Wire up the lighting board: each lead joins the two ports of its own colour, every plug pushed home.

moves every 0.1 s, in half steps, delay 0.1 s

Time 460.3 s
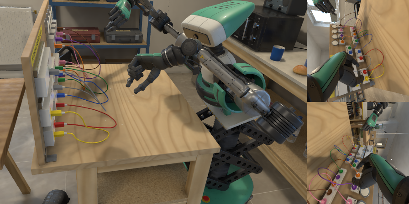C529 R461575540429567480527500404018t515524624i515570626m506543574r490540566l479539559e518585635 L494594441443571459559500419018t515476624i515430625m506456574r490460566l478461560e599597409

hold
hold
hold
hold
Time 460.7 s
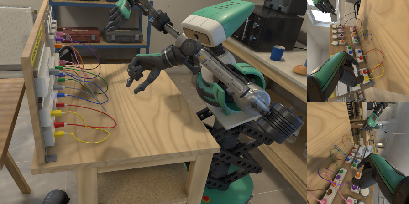C529 R461575540429568480527500404018t515524624i515570626m506543574r490540566l479539559e518585635 L494594441443571459559500419018t515476624i515430625m506456574r490460566l478461560e599597409

hold
hold
hold
hold
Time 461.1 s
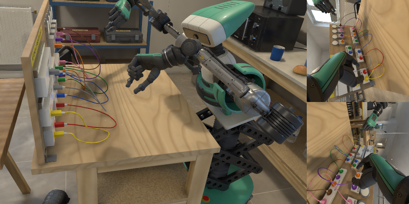C529 R461575540429568480527500404018t515524624i515570626m506543574r490540566l479539559e518585635 L494594441443571459559500419018t515476624i515430625m506456574r490460566l478461560e599597409

done
